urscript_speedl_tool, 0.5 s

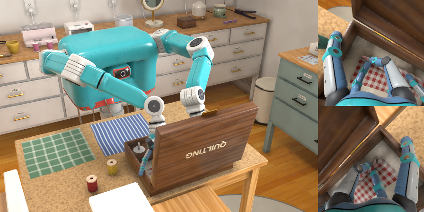R 15 737 855, 15 87 -47, -40 49 77, 0, tips 0 -7 125, 82 0 118, 0 5 127, -75 0 122. L 179 741 943, 29 87 -40, 11 -44 -89, 0, tips 0 5 121, 81 0 119, 0 -8 120, -75 0 122. Base. Camera 794, 0 50 87, 100 0 0

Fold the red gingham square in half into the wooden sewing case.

speedl(in_tool([0.000, 0.000, 0.000, 0.00, 0.00, 0.00]), a=5) # right
rq_move(221) # right
set_thumb([0.000, -0.062, 0.018]) # right
set_index([0.033, 0.000, -0.020]) # right
set_middle([0.000, 0.083, 0.025]) # right
set_ring([-0.033, 0.000, -0.018]) # right
speedl(in_tool([0.001, 0.000, -0.001, -0.01, 0.00, 0.00]), a=5) # left
rq_move(210) # left
set_thumb([0.000, 0.048, 0.013]) # left
set_index([0.025, 0.000, -0.015]) # left
set_middle([0.000, -0.047, 0.018]) # left
set_ring([-0.029, 0.000, -0.019]) # left
set_base([0.000, 0.000, 0.000])
